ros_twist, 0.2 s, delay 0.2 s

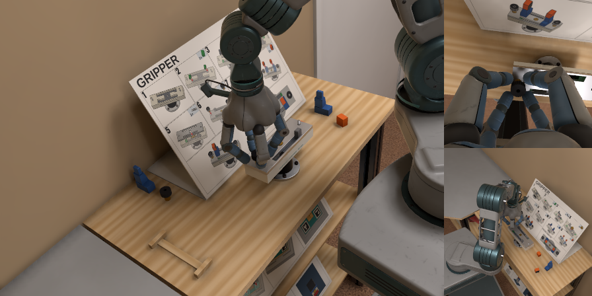R 407 107 107, 0 -1 -100, -50 -86 1, 30, tips 0 -24 157, 25 0 158, 0 24 157, -25 0 158. Base. Camera -123 581 722, 62 -46 -64, -68 -72 -14

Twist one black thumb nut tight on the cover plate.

twist: {linear: {x: 0.000, y: 0.000, z: 0.000}, angular: {x: 0.00, y: 0.00, z: 0.00}}
gripper: {position: 0.031}
thumb: {thumb_x: 0.000, thumb_y: -0.005, thumb_z: 0.000}
index: {index_x: 0.000, index_y: 0.000, index_z: 0.000}
middle: {middle_x: 0.000, middle_y: 0.000, middle_z: 0.000}
ring: {ring_x: 0.000, ring_y: 0.000, ring_z: 0.000}
cmd_vel: {linear: {x: 0.000, y: 0.000}, angular: {z: 0.00}}
